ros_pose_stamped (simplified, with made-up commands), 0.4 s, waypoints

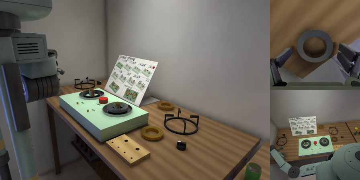R 572 556 35, 0 0 -100, -84 -54 0, 120. Base. Camera -51 -640 445, 76 57 -31, 61 -79 3
pose: {position: {x: 0.5722, y: 0.5556, z: 0.0350}, orientation: {x: -0.879, y: 0.477, z: 0.001, w: 0.001}}
gripper: {position: 0.1200}
base: {forward: 0.0000, left: 0.0000, turn_left: 0.000}

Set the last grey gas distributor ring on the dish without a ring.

pose: {position: {x: 0.5725, y: 0.5555, z: 0.0156}, orientation: {x: -0.879, y: 0.477, z: 0.000, w: 0.001}}
